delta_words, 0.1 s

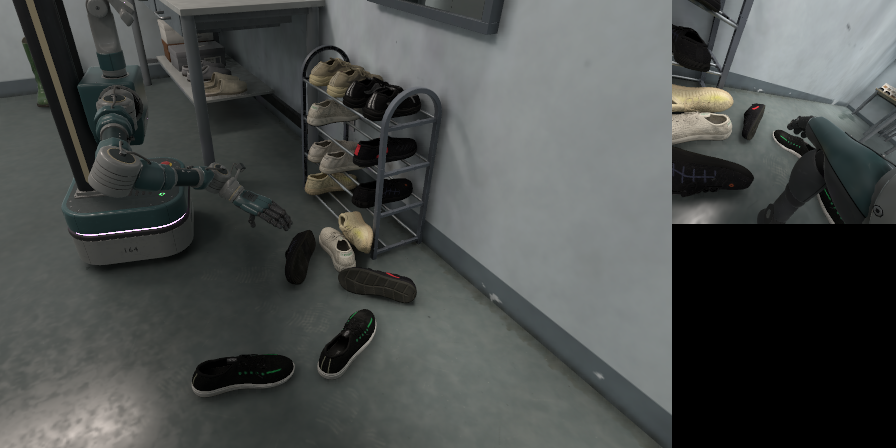R -186 812 1167, 33 94 0, 88 -31 -36, 96, tips 15 -22 117, 21 115 119, 4 117 119, -12 117 116, -28 114 96. Base. Camera 1057, 1 57 82, 100 -2 0

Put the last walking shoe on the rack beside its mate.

R right 26 down 27 away 48 tipnear 6 ccw 6 tipleft 3t500500500i500500500m500500500r499500500l500500500
